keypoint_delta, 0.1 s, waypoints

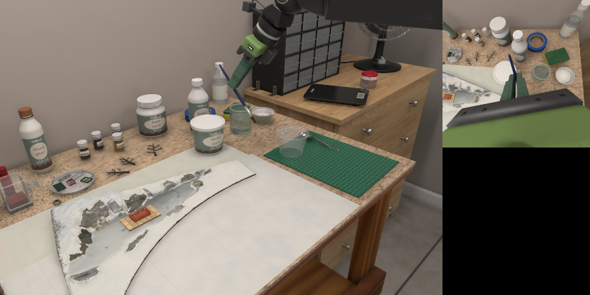R 27 292 907, -48 83 28, 51 0 86, 7. Camera 482, -1 47 88, 100 3 0

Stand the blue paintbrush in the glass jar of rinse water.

R505485571491470557491470540
